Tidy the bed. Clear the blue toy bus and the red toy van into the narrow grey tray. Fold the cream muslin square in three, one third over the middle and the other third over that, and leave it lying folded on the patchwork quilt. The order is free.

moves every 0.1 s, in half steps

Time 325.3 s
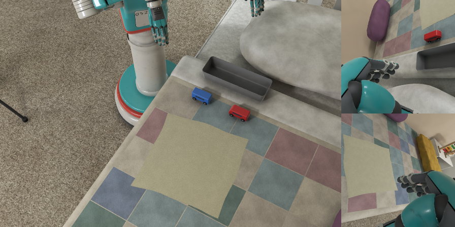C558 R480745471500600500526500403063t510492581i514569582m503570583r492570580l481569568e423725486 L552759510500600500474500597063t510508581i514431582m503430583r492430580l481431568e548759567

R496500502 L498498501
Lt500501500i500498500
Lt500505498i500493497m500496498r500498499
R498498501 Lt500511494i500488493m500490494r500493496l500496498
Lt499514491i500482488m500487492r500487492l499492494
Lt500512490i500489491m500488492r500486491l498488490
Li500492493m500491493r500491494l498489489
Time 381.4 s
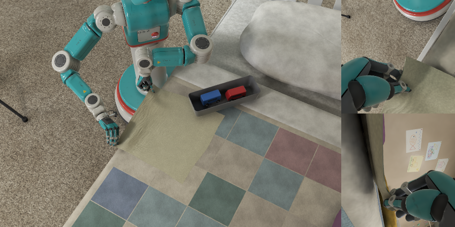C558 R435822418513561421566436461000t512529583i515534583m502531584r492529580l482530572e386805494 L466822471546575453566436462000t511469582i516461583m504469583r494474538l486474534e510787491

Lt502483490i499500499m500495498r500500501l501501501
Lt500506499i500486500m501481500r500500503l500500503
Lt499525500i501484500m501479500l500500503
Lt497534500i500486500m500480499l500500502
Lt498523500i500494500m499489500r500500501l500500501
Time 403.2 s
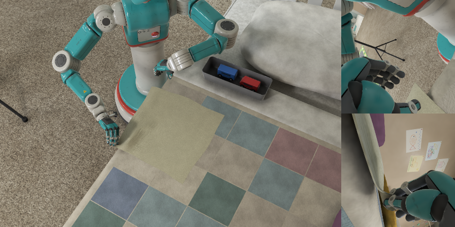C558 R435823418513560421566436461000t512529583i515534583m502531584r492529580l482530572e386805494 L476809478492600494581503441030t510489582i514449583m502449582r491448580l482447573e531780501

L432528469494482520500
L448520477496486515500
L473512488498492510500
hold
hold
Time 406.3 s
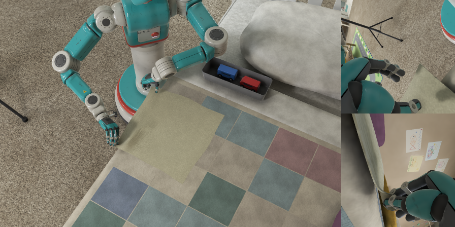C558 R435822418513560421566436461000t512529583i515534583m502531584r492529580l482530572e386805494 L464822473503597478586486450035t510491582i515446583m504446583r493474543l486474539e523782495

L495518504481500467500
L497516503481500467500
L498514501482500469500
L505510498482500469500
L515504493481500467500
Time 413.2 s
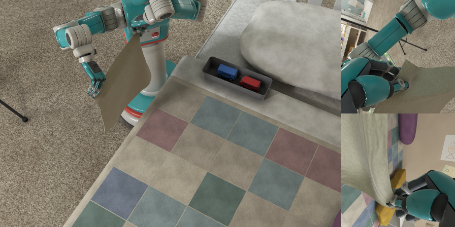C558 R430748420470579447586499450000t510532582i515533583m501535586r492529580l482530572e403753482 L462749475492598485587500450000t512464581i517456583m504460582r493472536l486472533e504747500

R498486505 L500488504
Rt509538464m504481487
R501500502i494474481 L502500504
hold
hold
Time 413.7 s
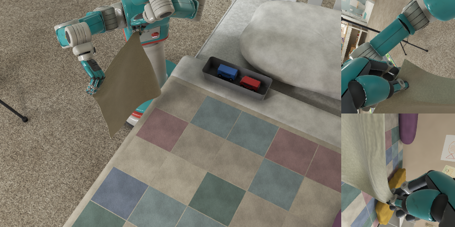C558 R430748420469579447586500450000t510533582i515533583m502532584r492529580l482530572e404752482 L462749474492599485587500450000t512464581i517456583m504460582r493472536l486472533e502746501

hold
hold
hold
hold
hold
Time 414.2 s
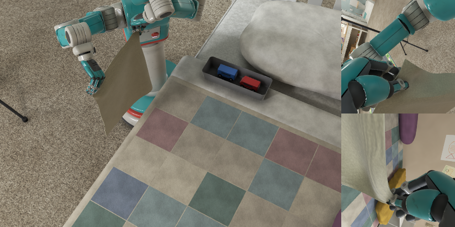C558 R430748420469579447586500450000t510533582i515533583m502532584r492529580l482530572e404752482 L462749474492599485587500450000t512464581i517456583m504460582r493472536l486472533e502746501

hold
hold
hold
hold
hold
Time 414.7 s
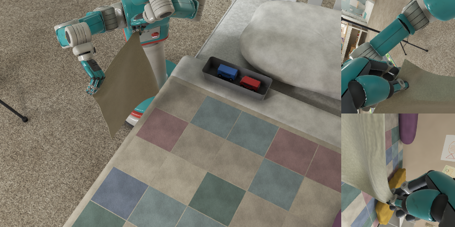C558 R430748420469579447586500450000t510533582i515533583m502532584r492529580l482530572e404752482 L462749474492599485587500450000t512464581i517456583m504460582r493472536l486472533e502746501

R501520502 L502522505
R503544501 L505544506
R506564499e470534496 L511564504e556540488
R514572496e476532495 L517572503e557542490
R531562486 L536562493e550542495
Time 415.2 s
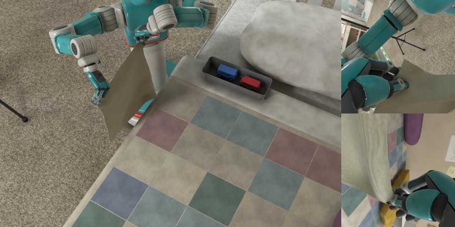C558 R432761419469579447586500450000t510533582i515533583m502532584r492529580l482530572e398758481 L465762474492599485587500450000t512464581i517456583m504460582r493472536l486472533e513753498

R550546475i494474482 L554546478
R562536468498500495500 L565534469497500499500
R565534464493500490500 L567532468497500497500
R561540466491502484500 L563538470495500494500
R558544468488502479500 L561544470496500491500
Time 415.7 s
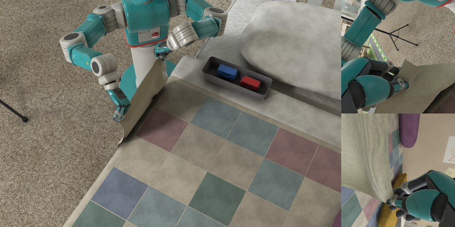C558 R448772410475579444586491449000t511533582i515533583m502532584r492529580l482530572e407762476 L480773465494598483587496450000t512464581i517456583m504460582r493472536l486472533e521761498

R557548470485500476500 L559546471495500489500
R555548471484500474500 L558548472493500490500
R557550470484500474500 L558548474492500488500
R556550468485500476500 L560548473492502488500
R554548469485500476500 L559548471493502490500
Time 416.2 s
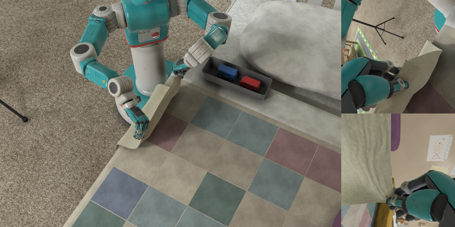C558 R463784401492574434581466452000t511533582i515533583m502532584r492529580l482530572e413771471 L495785456503597478585486450000t511464581i517456583m504460582r493472536l486472533e525766498

R555548471484500474500 L558548472493500490500
R555550471484500474500 L558548472492500488500
R553550472485500476500 L557548475492500488500
R546542480488500479500 L547540479496500491500
R534530487491500484500 L536528486497500493500
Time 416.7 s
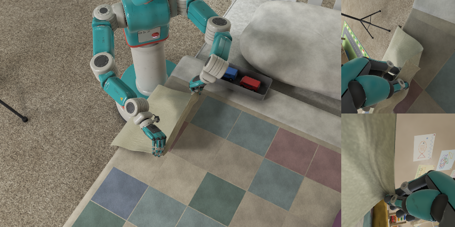C558 R477796393507566425572445458000t510534581i515531582m502532584r492529580l482530572e428782470 L509797448512596473584476451000t512464581i517456583m504460582r493472536l486472533e524771497

R516516497 L520514496
hold
L498500505
hold
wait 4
R489508516503502507500 L490508513497500497500e511502506
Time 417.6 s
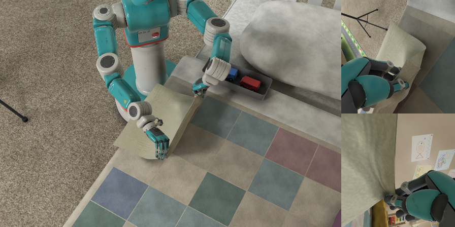C558 R478797392508565424571443459000t510533581i515531582m502532584r492529580l482530572e433783470 L511799447513595473584475452000t512464581i517456583m504460582r493472536l486472533e523771496

R481518522508502514500 L482518519496500495500
R475526528512500521500 L476526526497500493500
R472534530516500526500 L471532528496500491500
R467534530512500523500 L469534529495500494500
R467536528510500517500 L470534526496500495500
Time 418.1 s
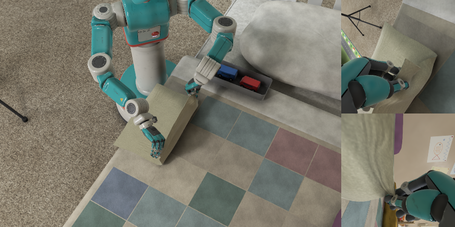C558 R472804397496572431579461453000t510534581i515532583m502532584r492529580l482530572e424783470 L505805453519593469582468453000t511464581i517456583m504460582r493472536l486472533e530775500

R467538528507500510500 L471534524
R468538525 L472536521499502498500
R467538524e462520504 L473536519e500514500
R466538522 L473536519
R466538522 L473534519
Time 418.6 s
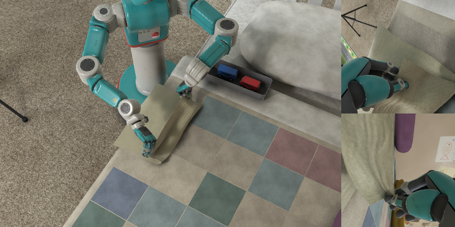C558 R464814402492574433581465452000t510535581i515532583m502532584r492529580l482530572e413788471 L498815457520593468581466453000t511464581i517456583m504460582r493472536l486472533e532779501

R467536524 L473532519
R471532519 L479528516
R478524514 L483522512
R489514509 L491512509
hold
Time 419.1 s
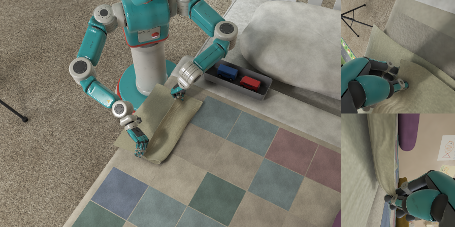C558 R458821406493574433581465452000t510535581i515533583m502532584r492529580l482530572e407792474 L493821460520593468581466452000t512464581i517456583m504460582r493472536l486472533e532782501

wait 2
Rt508532471i495478485m503486491r500502501l499502501 Lt506469471i496521490m499515490r500500501
Rt503517489i498493496m501500497r498512502l497510502 Lt502484488i497509496m500504497l501501502
Rt501494499i500513501m500516499r498523502l498522501 Lt500506500i499494500m500489501r500501504l501501505
Rt501473502i500520501m501522499r499524500l500523499 Lt499529502i500489500m500484501r500502506l500501503
Rt502466501i500520499r501514499l501516499 Lt498535501i500488500m500485500
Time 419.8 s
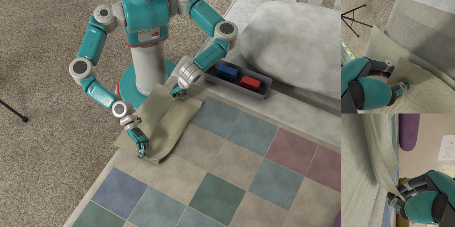C558 R458821406492574433581466452006t510529581i514543584m502546584r490549582l480547574e407792474 L493821460520593468581466452010t511471581i515451583m504451583r493473541l486474537e532782501

Rt500474501i500519497m501512499r502508498l500510498 Lt499526501i500492500m500491500l500500501
Rt500490499i499514497m500504499l501505498 Lt499509499i500498500m500498500
Rt499499500l501504499
Rm500499500 Ll500500501
Rt500501500i500501500
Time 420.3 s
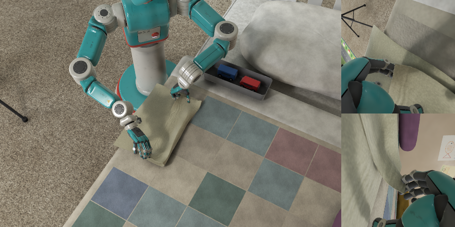C558 R458821406492574433581466452045t510505582i513563581m502557582r492557580l482557573e407792474 L493821460520593468581466452040t510494582i516444583m504444583r493474543l486474538e532782501

R496498506501500502500i500498501l500502499 L495498504501500502500
R489496509502500504500i500496501l499502499 L489496509502500504500
R483494512503500507500i500495501 L480494513502500505500
R478492514504500509500i500495501l500501499 L474492516504500509500
R472490517506500513500i500496501 L468492521508500512500
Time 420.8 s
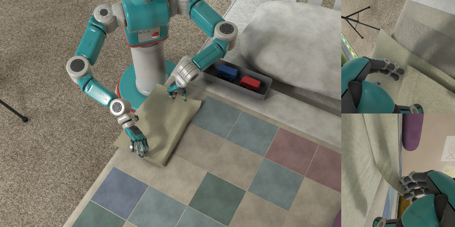C558 R455821408489575435582470452041t510506582i513558582m502556583r492557580l482557573e404790474 L489821462516594470583471452040t510494582i516444583m504444583r493474543l486474539e532782501

R466490522509500516500i500497501 L461492526509500516500
R458488528512500521500l499502499 L454490529512500521500
R448488532515500524500i501498500 L447490533514498527500
R447488533517500528500 L441490535515500528500
R445488533515500528500 L441490535517500528500e488514492
